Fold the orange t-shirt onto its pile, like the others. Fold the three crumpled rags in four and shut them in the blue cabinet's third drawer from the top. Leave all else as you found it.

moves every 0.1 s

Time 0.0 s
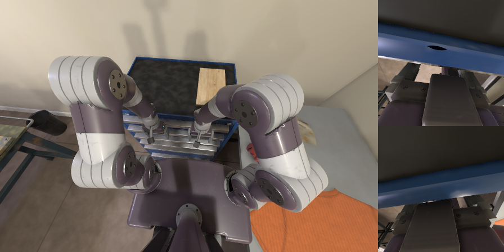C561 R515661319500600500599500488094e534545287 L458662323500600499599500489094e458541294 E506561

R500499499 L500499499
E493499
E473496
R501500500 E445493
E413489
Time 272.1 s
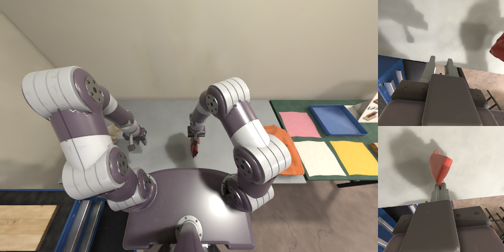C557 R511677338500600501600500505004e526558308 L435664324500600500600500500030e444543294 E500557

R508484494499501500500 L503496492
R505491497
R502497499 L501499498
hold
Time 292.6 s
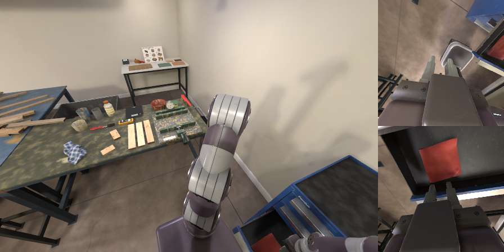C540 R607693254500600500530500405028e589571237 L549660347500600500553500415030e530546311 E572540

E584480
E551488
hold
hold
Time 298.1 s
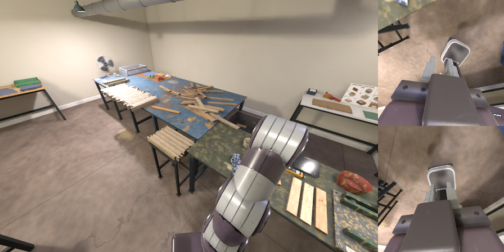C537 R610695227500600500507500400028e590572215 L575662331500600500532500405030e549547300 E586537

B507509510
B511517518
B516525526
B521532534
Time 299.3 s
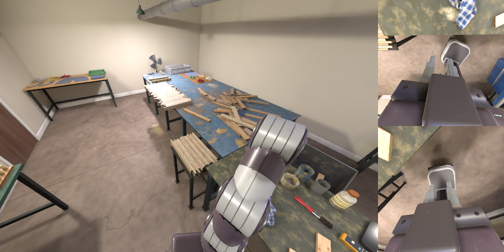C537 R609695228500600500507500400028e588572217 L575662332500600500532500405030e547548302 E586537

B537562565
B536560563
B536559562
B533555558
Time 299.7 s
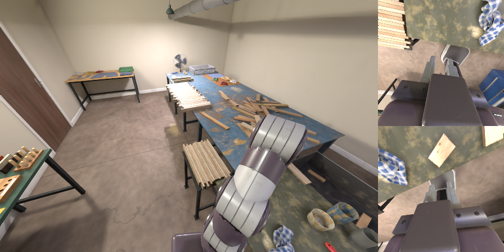C537 R609695228500600500507500400028e588572216 L574662332500600500532500405030e547548301 E586537

B531551555
B529546549
B526541544
B523536538
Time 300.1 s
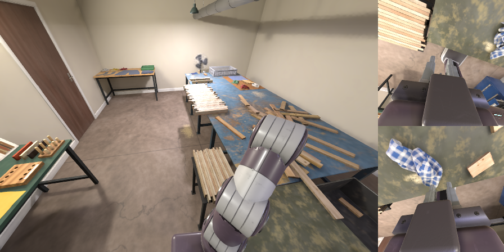C537 R609695228500600500507500400028e588572215 L574662331500600500532500405030e547547300 E586537

B519529531
B515522523
B510515516
B505508509
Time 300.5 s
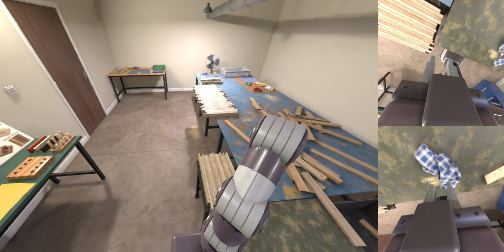C537 R609695227500600500507500400028e589572216 L574662331500600499532500405030e547547300 E586537

hold
hold
hold
hold
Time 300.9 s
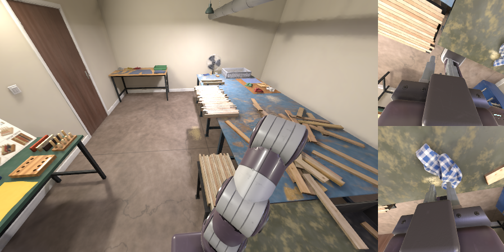C537 R609695228500600500507500400028e589572216 L575662331500600500532500405030e548548301 E586537

L500500501
hold
hold
hold
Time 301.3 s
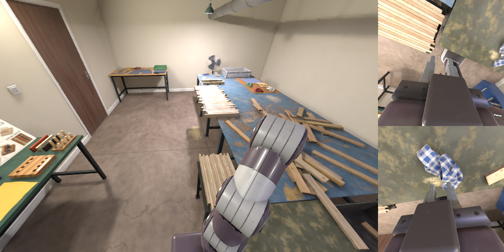C537 R609695228500600500507500400028e589572216 L575662332500600500532500405030e548548301 E586537

E497501
E484504
E459510
E428517
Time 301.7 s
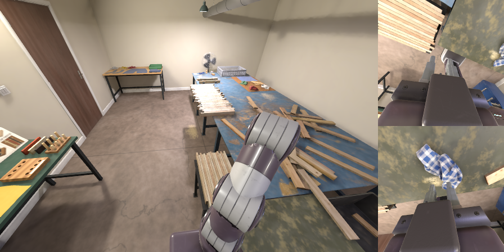C538 R609695234500600500513500401028e590572221 L569662336500600500538500407030e544547304 E583538

E397524
E370530
E351535
E340538
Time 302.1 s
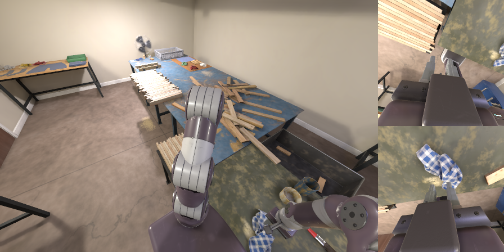C543 R598693278500600500551500414028e585570258 L521660355500600500571500430030e510545316 E559543

E338538
E346536
E362532
E387526
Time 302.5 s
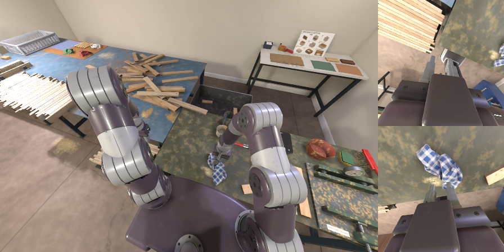C554 R540689334500600500596500472028e543567310 L430657337500600500600500497030e449542301 E516553

E419519
E453511
hold
hold
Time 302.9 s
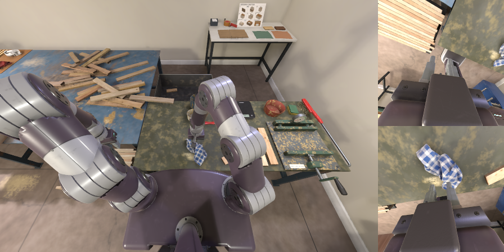C557 R510688341500600500600500499028e520566320 L404656315500600500597500524030e432541286 E500557

hold
hold
hold
hold
R504498499 L508503503500503500500
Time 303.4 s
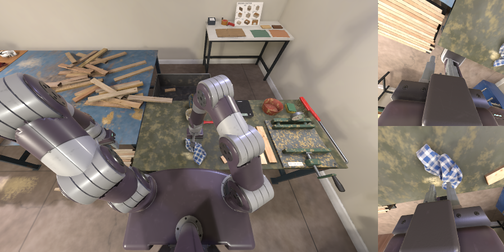C557 R509688341500600500600500500028e520565320 L404656314500600500597500525030e432541285 E500557

R507497498500499500500 L516507509500507500500
R511497497 L525512515500512500500
R514496497500498500500 L531516520500515500497
R515495496 L534518522501517500500
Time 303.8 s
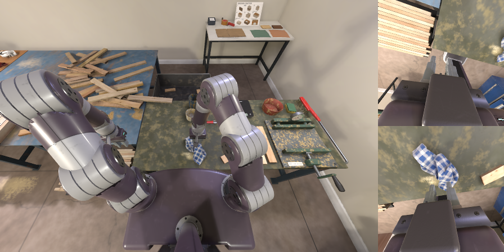C557 R514687340500600500600500502028e522564320 L414662322500600499600500507027e433543291 E500557

R516495496500498500500 L536519523501518500500
R517496496500498500500 L536519522501518500500
R517496495500498500500 L536520521501518500500
R516496495500498500500 L535519521501518499500
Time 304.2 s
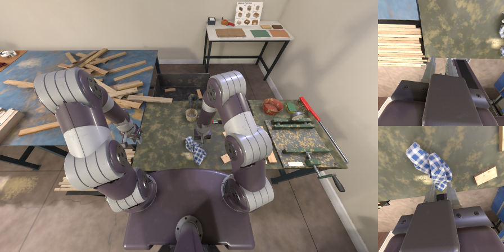C557 R521685339500600500600500505028e527562320 L428670331499600499598501481027e438548302 E500557

R517496496500498500500 L535518521501518499500
R517496496500498500500 L534518519501518499500
R517496495500498500500 L534518519501518500497
R517496496500498500500 L533518518501518500500
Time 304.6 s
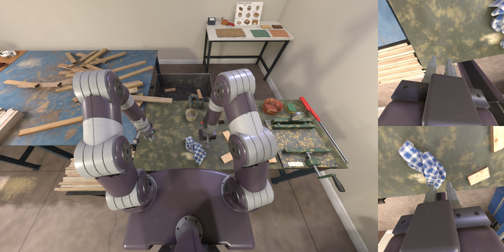C557 R527684337500600500600500508028e532560319 L442678339499600499590501456024e445555312 E500557

R517497496500498500500 L533518517501518499500
R517497496500498500500 L532518516501518499500
R517497496500498500500 L531517515501518500500
R517497495 L531517514501518500500
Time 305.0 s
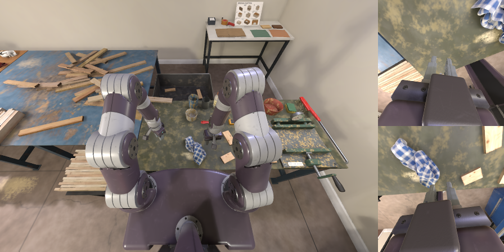C557 R535683336499600500599501511028e537558319 L455686346499600500575501434024e454563319 E500557

R517497495500498500500 L531516514501518499500
R517497496 L530516514500518499500
R517497496500498499500 L529516513500518499500
R518497496 L529517513501519500500
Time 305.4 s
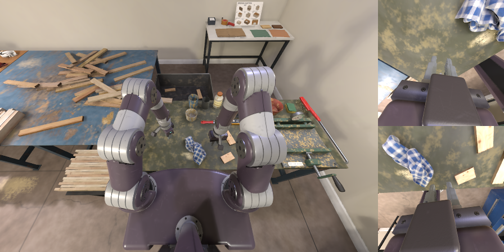C557 R542682335500600500599500513028e542557318 L467694351500600499556500417024e462570325 E500557

R518497496500498500500 L528516512501518500500
R518498496 L528516511501518499500
R517498495500498500500 L528516511501518499500
R517498495 L527515510501518500500
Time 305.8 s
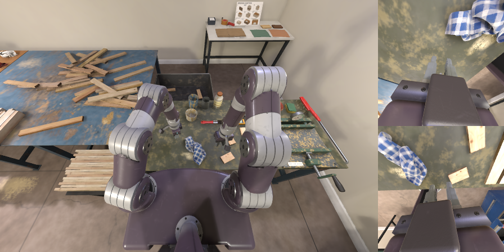C557 R549681333499600500599501516028e548556318 L479701356499600500532500405024e470579328 E500557

R518498495500498500500 L526515510500518500500
R517498495 L525514508500517499500
R516498496500499499500 L523513507501516499500
R513498497500499499500 L518510505501513500500
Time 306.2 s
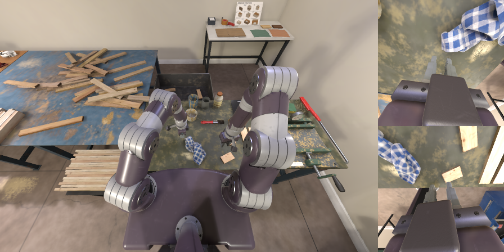C557 R556681332500600500598500518028e554555316 L489707360499600500508500400024e477586330 E500557

R509499497500499500500 L513508503500510500500
R504499498 L506504501
L502500500501502499500
hold
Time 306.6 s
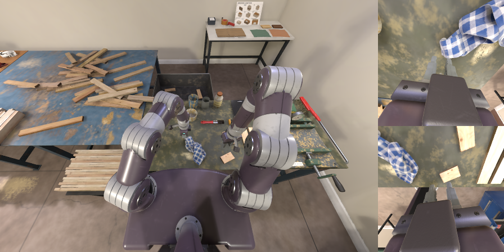C557 R558680331499600500598501519028e556555316 L491709361500600500501500400024e480589330 E500557

hold
hold
hold
L498499500
R498499499
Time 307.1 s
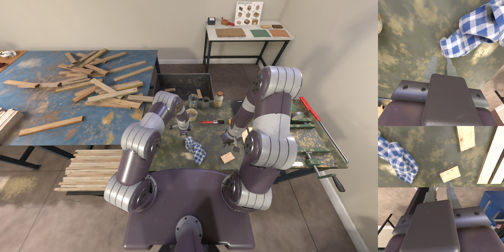C557 R558681331499600500598501519028e556555316 L491709361500600500501500400024e479589330 E500557

hold
hold
hold
L495502498
L491504498
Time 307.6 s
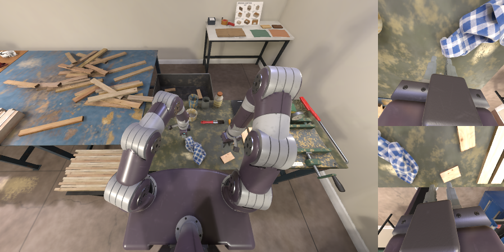C557 R558680332499600500598501519028e556555316 L490709361500600500501500400024e479589330 E500557

L488507497
L486510496
L486513496
L489514498
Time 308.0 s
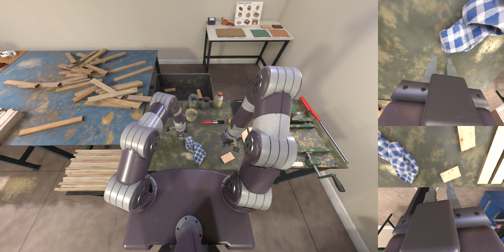C557 R558680332499600500598501519028e556555316 L485714360500600500501500400024e476592332 E500557

L492517499
L495519498
L500517499
L505513499
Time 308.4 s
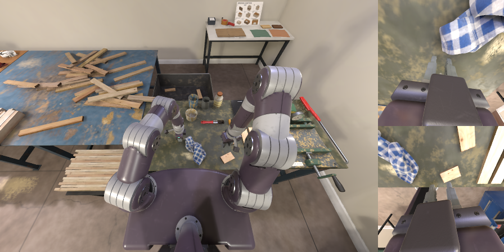C557 R558680331499600500598501519028e556555316 L483721359500600500501500400024e475599333 E500557

L512507499
L516503499
L514500500
L510500499
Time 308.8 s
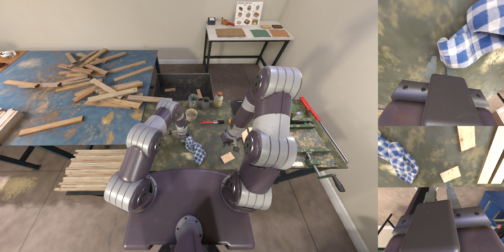C557 R558680331499600500598501519028e556555316 L489724360500600500501500400024e479602333 E500557

L505499499
hold
L500499499
hold
hold
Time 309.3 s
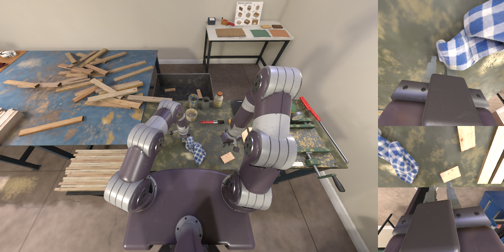C557 R558680331499600500598501519028e556555316 L490724359500600500501500400024e480602332 E500557

L501500499
L503500499500500500491
L504500500
L503500500
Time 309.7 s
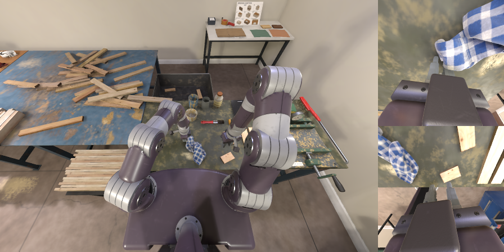C557 R558680331499600500598501519028e556555316 L492724360500600500501500400015e481603332 E500557

L502500500
hold
hold
L499499499500500500493
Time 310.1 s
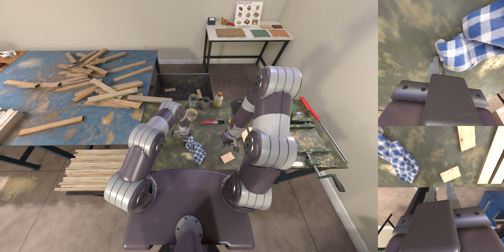C557 R558680332499600500598501519028e556555316 L492724360500600500501500400015e481603332 E500557

L500499499500500500493
L500499499500500500495
hold
hold
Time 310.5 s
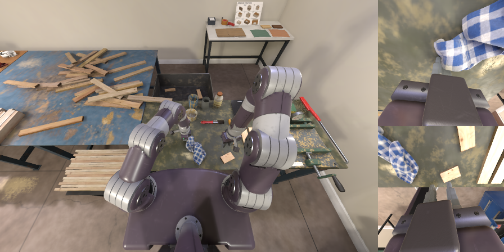C557 R558680331499600500598501519028e556555316 L492724360499600500501500400004e481603332 E500557

hold
hold
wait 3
L501492499
L501483498
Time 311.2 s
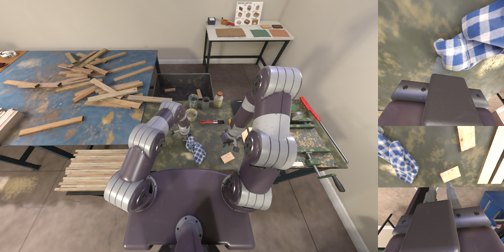C557 R558680331499600500598501519028e556555316 L492723360499600500501500400002e482602332 E500557

L502472496
L502465495
L502460496500500499500
L501458497501500499500
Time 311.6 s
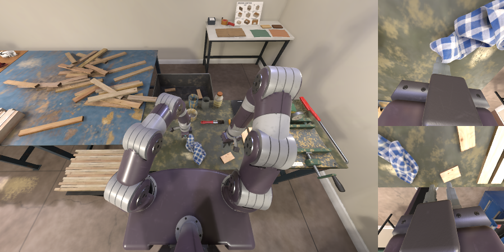C557 R558680331499600500598501519028e556555316 L493710359500600501501501400002e481589329 E500557

L501457498502500499500
L501457499504500498500
L500458500505500497500
L500457500505500497500
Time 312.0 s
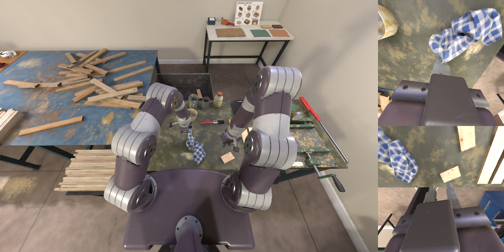C557 R558680332499600500598501519028e556555316 L494692359503600507501507400002e479573323 E500557

L500458500505500497500
L500457500505500497500
L500457500505500497500
L500457501505500497500
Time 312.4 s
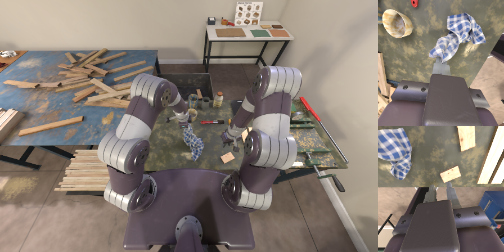C557 R558680332499600500598501519028e556555316 L494674359508599514502514401002e475559314 E500557

L500458501505500497500
L500457500505500496500
L500457500505500496500
L499457500505500497500
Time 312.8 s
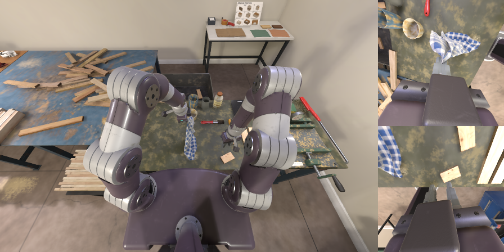C557 R558680332499600500598501519028e556555316 L495656360513597522503522402002e470549303 E500557

L499456500505500497500
L499458500505500497500
L500458500505500497500
L499457500505500497500
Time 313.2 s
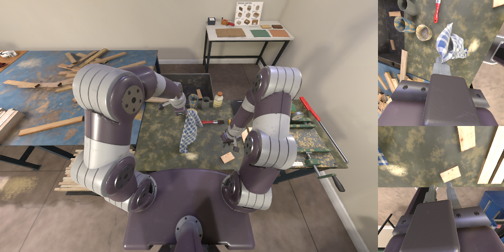C557 R558680332499600500598501519028e556555316 L495638360517594529504529404002e465541292 E500557

L499458500505500497500
L499461500505500497500
L499469500504500498500
L499478499503500499500
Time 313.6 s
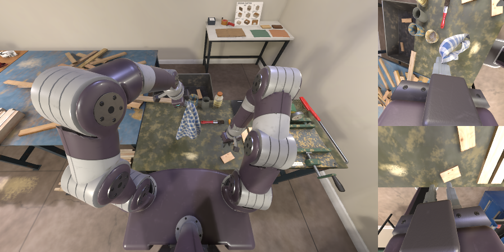C557 R558680332499600500598501519028e556555317 L494623361520591535505535406002e461536283 E500557

L499487500
hold
hold
L500500498
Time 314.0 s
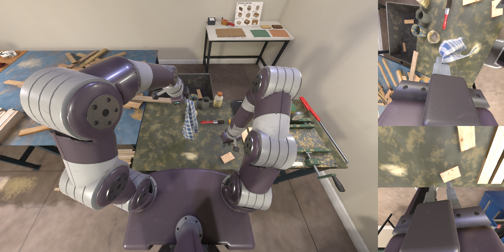C557 R558680332499600500598501519028e556555316 L494619361521591536505536407002e460535282 E500557

hold
hold
hold
hold
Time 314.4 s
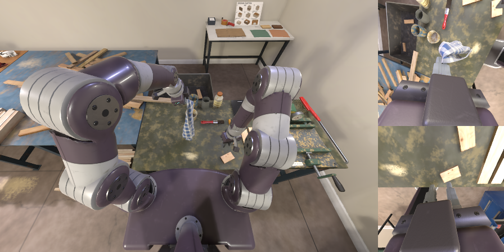C557 R558680332499600500598501519028e556555316 L494620361521591536505536407002e461535282 E500557

hold
hold
hold
hold
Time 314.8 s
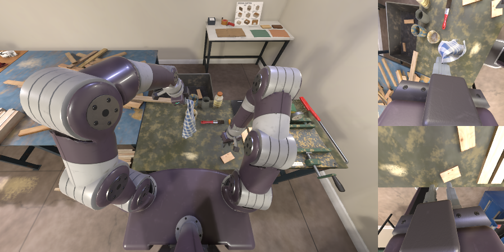C557 R558680332499600500598501519028e556555316 L494620361521591536505536407002e461535282 E500557

hold
hold
hold
hold
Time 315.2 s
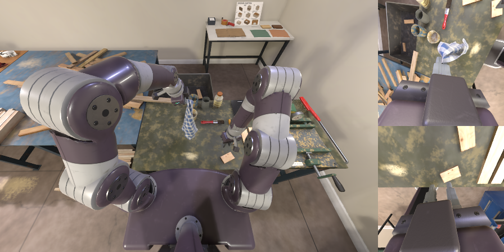C557 R558680332499600500598501519028e556555316 L494620361521591536505536407002e461535282 E500557

hold
hold
hold
hold
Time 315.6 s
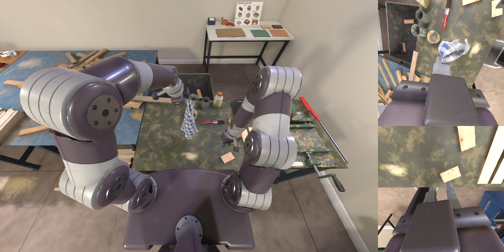C557 R558680332499600500598501519028e556555316 L494620361521591536505536407002e461535282 E500557

hold
hold
hold
hold
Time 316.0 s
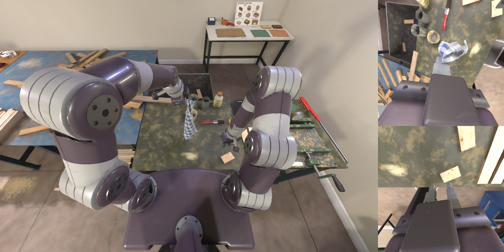C557 R558680332499600500598501519028e556555316 L494620361521591536505536407002e461535282 E500557

hold
hold
hold
hold
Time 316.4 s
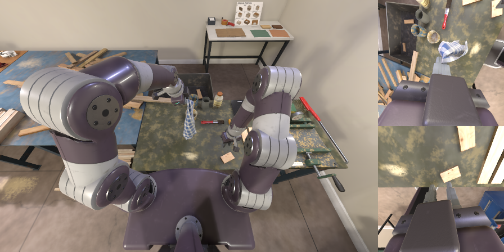C557 R558680332499600500598501519028e556555316 L494620361521591536505536407002e461535282 E500557

hold
hold
hold
hold
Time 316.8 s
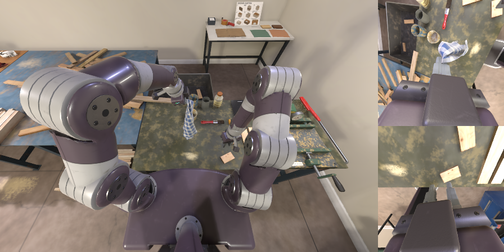C557 R558680332499600500598501519028e556555316 L494620361521591536505536407002e461535282 E500557

hold
hold
hold
hold
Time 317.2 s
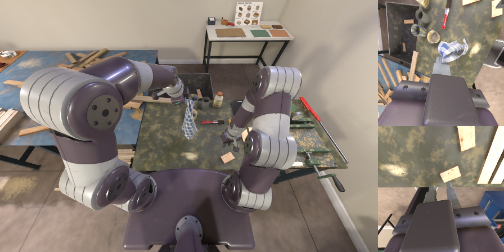C557 R558680332499600500598501519028e556555316 L494620361521591536505536407002e461535282 E500557

hold
hold
hold
hold
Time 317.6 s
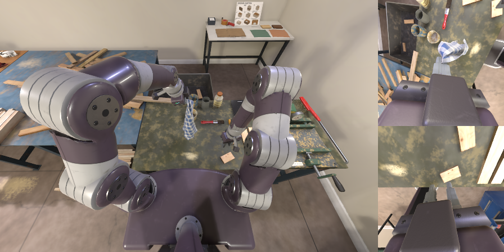C557 R558680332499600500598501519028e556555316 L494620361521591536505536407002e461535282 E500557

hold
hold
hold
hold
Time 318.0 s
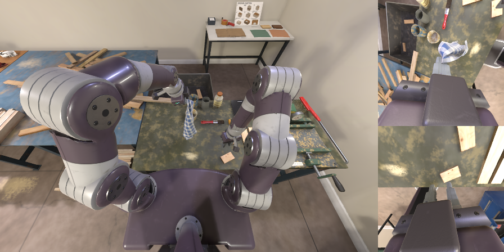C557 R558680332499600500598501519028e556555316 L494620361521591536505536407002e461535282 E500557

hold
hold
hold
R498499501501497501500
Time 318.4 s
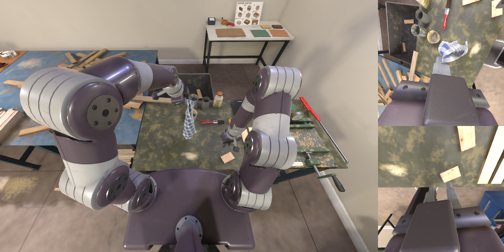C557 R558680332499600500598501519028e556555316 L494620361521591536505536407002e461535282 E500557

R497498504503494502503
R495496508505490503500
R493495510507487504500
R491495511508486505500
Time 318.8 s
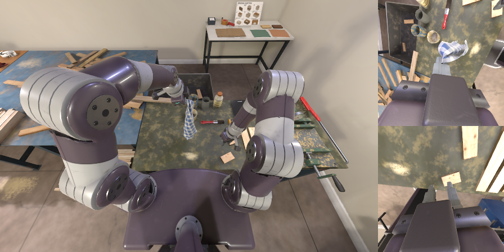C557 R556680335495600506595503532031e556556311 L494620361521591536505536407002e460535281 E500557

R490495511508485506500
R489495511508484506500
R489495511508484506503
R488495510508484506500e500506488
